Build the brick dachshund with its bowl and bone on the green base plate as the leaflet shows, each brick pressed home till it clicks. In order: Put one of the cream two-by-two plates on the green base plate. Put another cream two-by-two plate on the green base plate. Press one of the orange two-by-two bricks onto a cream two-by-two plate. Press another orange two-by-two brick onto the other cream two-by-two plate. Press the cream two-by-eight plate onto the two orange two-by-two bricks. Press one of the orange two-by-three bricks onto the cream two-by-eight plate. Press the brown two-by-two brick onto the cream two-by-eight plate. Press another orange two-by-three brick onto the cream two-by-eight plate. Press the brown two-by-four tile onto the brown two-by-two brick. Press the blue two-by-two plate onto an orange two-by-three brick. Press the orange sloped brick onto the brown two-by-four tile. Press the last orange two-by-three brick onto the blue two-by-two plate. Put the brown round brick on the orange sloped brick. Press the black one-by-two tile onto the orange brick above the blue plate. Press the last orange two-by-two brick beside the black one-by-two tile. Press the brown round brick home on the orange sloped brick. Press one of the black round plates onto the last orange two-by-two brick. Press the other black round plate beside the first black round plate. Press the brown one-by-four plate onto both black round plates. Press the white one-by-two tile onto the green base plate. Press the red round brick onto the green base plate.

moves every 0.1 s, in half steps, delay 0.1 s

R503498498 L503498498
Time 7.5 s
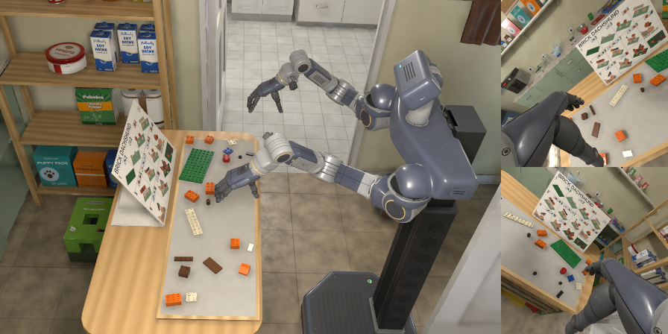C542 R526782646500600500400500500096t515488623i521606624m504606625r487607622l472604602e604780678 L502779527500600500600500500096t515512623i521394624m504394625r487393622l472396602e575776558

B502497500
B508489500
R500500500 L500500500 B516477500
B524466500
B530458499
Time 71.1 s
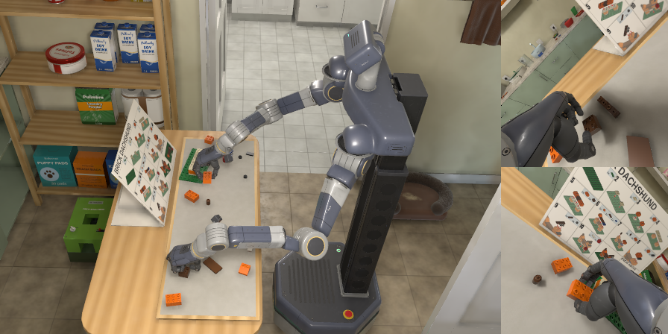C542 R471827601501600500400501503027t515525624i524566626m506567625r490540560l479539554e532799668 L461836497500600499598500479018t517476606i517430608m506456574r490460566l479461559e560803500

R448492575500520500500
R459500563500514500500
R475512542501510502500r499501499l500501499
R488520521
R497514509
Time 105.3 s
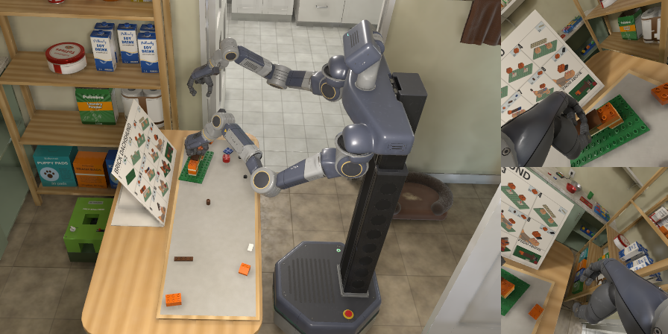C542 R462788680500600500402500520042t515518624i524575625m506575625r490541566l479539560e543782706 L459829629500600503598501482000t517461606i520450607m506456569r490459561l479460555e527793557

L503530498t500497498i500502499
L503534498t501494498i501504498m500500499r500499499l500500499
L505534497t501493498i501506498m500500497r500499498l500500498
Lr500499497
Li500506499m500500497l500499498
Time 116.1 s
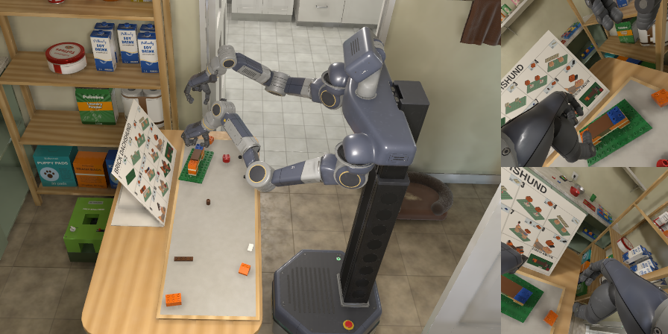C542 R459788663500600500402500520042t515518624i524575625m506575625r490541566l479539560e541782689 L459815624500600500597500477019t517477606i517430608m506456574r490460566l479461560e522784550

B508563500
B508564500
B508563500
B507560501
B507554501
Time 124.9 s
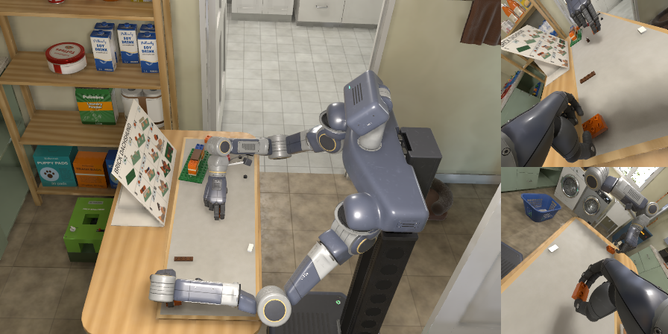C542 R486826553500600499490499400027t515525624i523568625m506567625r490542557l478542552e541806619 L452835471500600500517500401019t517477606i517430608m506456574r490460566l479461560e529794438

R469490571502564499500
R469492571500564500500
R469492571500564500500e530508515
R470492572500564500500
R468490573501564502500
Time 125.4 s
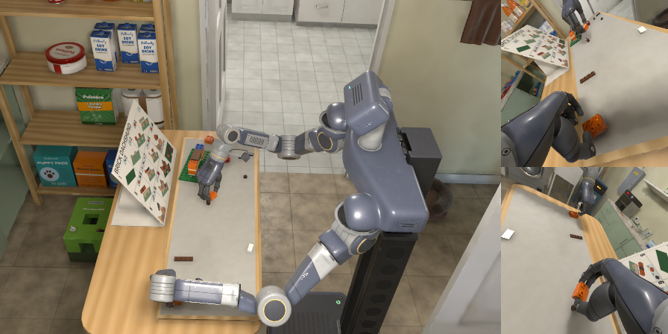C542 R477824573500600499435500424027t515525624i523568625m506567625r490543556l478542551e552810624 L452836471500600500517500401019t517477606i517430608m506456574r490460566l479461560e528794439

R466490577501562502500
R464490578500562500500
R462490582502564499500
R461488588502564499500e491484511
R461488591500560500500e486480512
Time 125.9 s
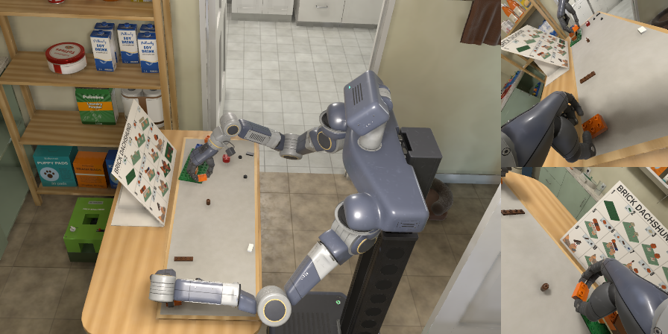C542 R467821595500600500403500475027t515525624i523568625m506567625r490543556l478542551e554810625 L452835471500600500517500401019t517477606i517430608m506456574r490460566l479461560e528794439

R461490591501556502500e482480510
R464494578501546502500t500516496
R471500564500534500500
R483512539500520500500
R494522516503508501500
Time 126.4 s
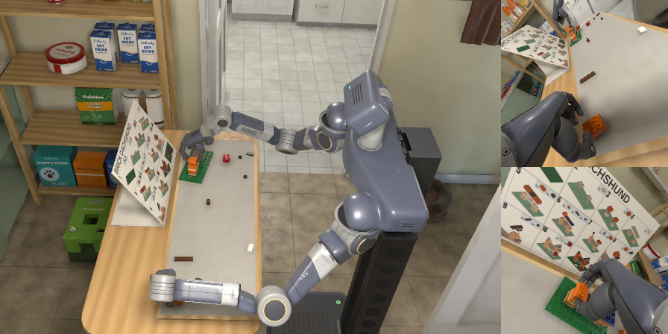C542 R457820616500600499402500518027t515526624i523568625m506567625r490543556l478542551e551805628 L452835471500600500517500401019t517477606i517430608m506456574r490460566l479461560e529794439

R499518503503502501500
hold
hold
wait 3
R503498498
hold
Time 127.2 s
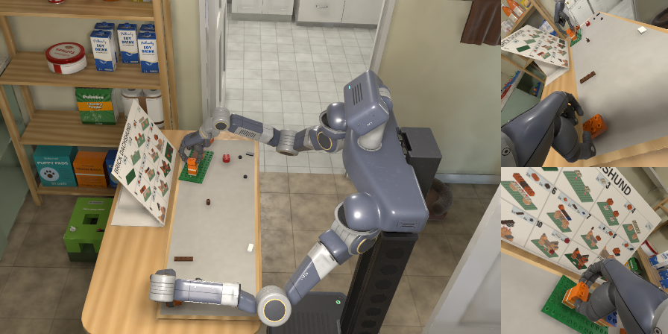C542 R456823617500600500402500519027t515525624i523568625m506567625r490543556l478542551e551807627 L452835471500600500517500401019t517477606i517430608m506456574r490460566l479461560e529794439

hold
hold
R504498502498498501500
R505500504498496504500
hold
R503502501498498501500
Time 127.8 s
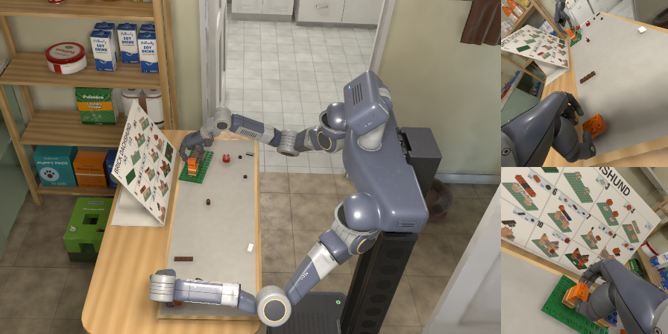C542 R457824617498600499402499518027t515525624i523568625m506567625r490543556l478542551e552807627 L452835471500600500517500401019t517477606i517430608m506456574r490460566l479461560e529794439

R503504501
R503504501
R502502499
hold
hold
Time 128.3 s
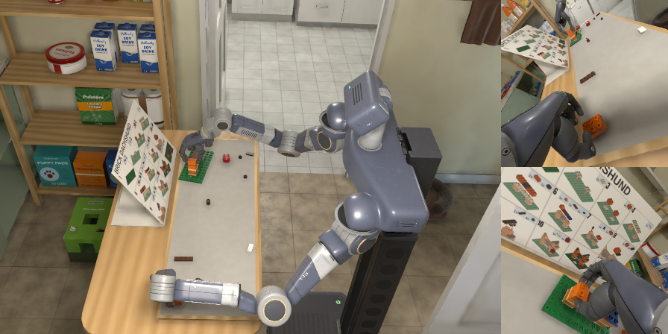C542 R457824617498600498402499517027t515525624i523567625m506567625r490543556l478542551e553808627 L452835471500600500517500401019t517477606i517430608m506456574r490460566l479461560e529794439

R502498499
R502496499
hold
R501498502
R501500502
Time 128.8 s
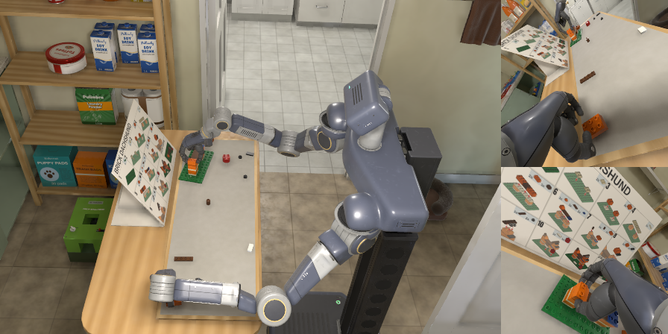C542 R457824617499600498401499517027t515525624i523567625m506567625r490543556l478542551e553808627 L452835471500600500517500401019t517477606i517430608m506456574r490460566l479461560e528794439

R503502501
R502502499
hold
hold
R502504499t502523493i499489497m500488496
R502506499t502526492i499487496m500487495
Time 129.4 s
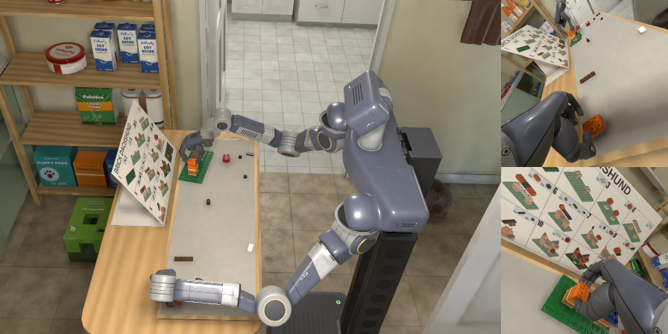C542 R457824617498600498402499517027t514525624i523567625m506567625r490543556l478542551e553808627 L452835471500600500517500401019t517477606i517430608m506456574r490460566l479461560e528794439

R502512499t503527491m500486495
R502518499
R502522499
R502524499
hold
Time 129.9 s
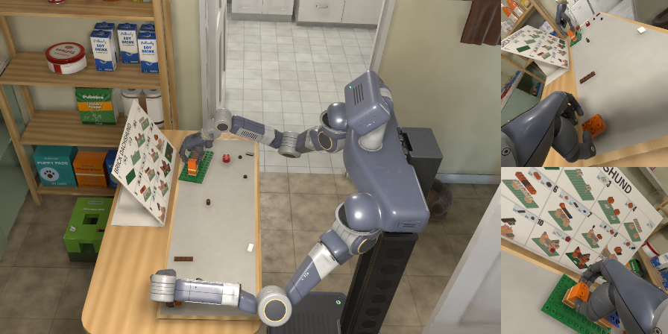C542 R456826617498600499402498517026t515526624i524566624m507566625r490543556l478542551e553809626 L453835471500600500517500401019t517477606i517430608m506456574r490460566l479461560e528794439

L498500501
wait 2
R502524499
R502526499
R502528499
R502530499
hold
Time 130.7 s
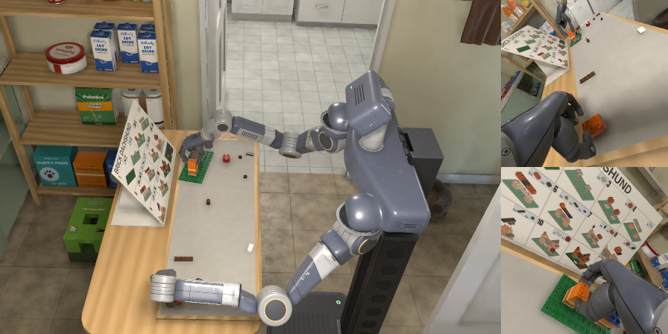C542 R456826617497600499402497517026t515525624i524566624m507566624r490543556l478542551e553809626 L453835471500600500517500401019t517477606i517430608m506456574r490460566l479461560e528794439

hold
R502514499t501515497i499494499m499493498 L497508502
R502500499t500501500i500500501m500500501e499494506 L496514501
R502498499t500499500i500501500m500501500e500494507 L497516499
R504496499t500498500i500503500m500503500 L502514499
R506480498t500498500i500504500m500504500 L504510499500500500500
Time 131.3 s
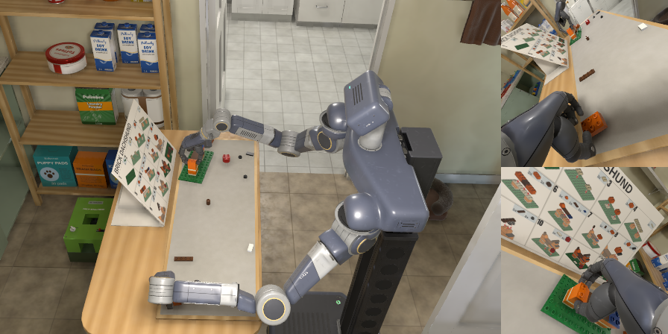C542 R456826617499600498401499517029t514523624i524567625m506567625r490543556l478542551e553808627 L451838471500600500517500401019t517477606i517430608m506456574r490460566l479461560e528795439

R504462499t500496500i500506500m500507500r500499502l500499501 L504506499
R503456501m500506500r500497503l501497503
R502460499t501498500i500503500r500498506l501498505
R502474499r500499504
Ri500501500
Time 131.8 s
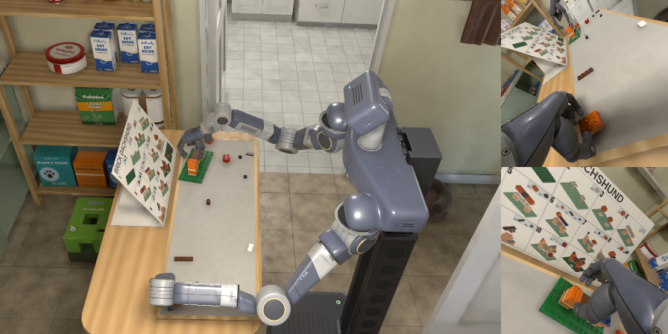C542 R457818617498600498401499517040t514519624i524574625m506575625r490540559l478539554e550804628 L452840471500600500517500401019t517477606i517430608m506456574r490460566l479461560e528795440

Rr500500502l500500502 L502500499
Rr500500502
Rr500500502
Rr500500502l501500502
Rr500500502 Lt501495500i501505500
Rr500500502
Rl500500501 Li500505500
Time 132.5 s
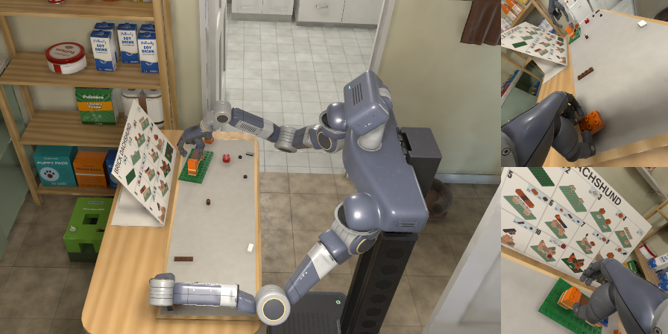C542 R457816617498600498401499517041t515519624i524575625m506575625r490540565l479539559e550804629 L451840471500600500517500401015t517474606i518432608m506456574r490460566l479461560e528795440

Lt500498500i500505500
Li500505500
Lt500501499i501501499
Lt500498499i501503498m500500497r500499498l500500498
Lt500497498r500500497
